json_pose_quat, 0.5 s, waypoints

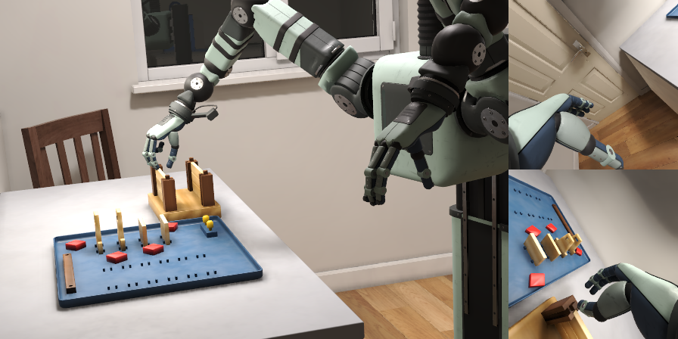R 380 -584 144, 9 -2 -100, 100 -4 9, 20, tips 13 23 104, 20 56 105, 5 55 105, -8 34 55. L 437 351 266, 0 0 -100, -100 0 0, 81, tips 13 10 103, 18 -89 104, 3 -89 105, -11 -90 102. Base. Camera 1144 1218 554, -48 -85 -22, -86 50 -7
{"right": {"position": [0.380, -0.584, 0.144], "rotation": [0.039, 0.720, 0.692, 0.023], "gripper": 0.020, "thumb": [0.013, 0.023, 0.104], "index": [0.020, 0.056, 0.105], "middle": [0.005, 0.055, 0.105], "ring": [-0.008, 0.034, 0.055]}, "left": {"position": [0.437, 0.351, 0.266], "rotation": [0.000, 0.707, -0.707, -0.001], "gripper": 0.081, "thumb": [0.013, 0.010, 0.103], "index": [0.018, -0.089, 0.104], "middle": [0.003, -0.089, 0.105], "ring": [-0.011, -0.090, 0.102]}, "base": [0.000, 0.000, 0.000]}

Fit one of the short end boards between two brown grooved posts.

{"right": {"position": [0.449, -0.453, 0.108], "rotation": [0.043, 0.791, 0.609, 0.037], "middle": [0.005, 0.056, 0.105], "ring": [-0.008, 0.034, 0.056]}, "left": {"position": [0.437, 0.352, 0.266]}}
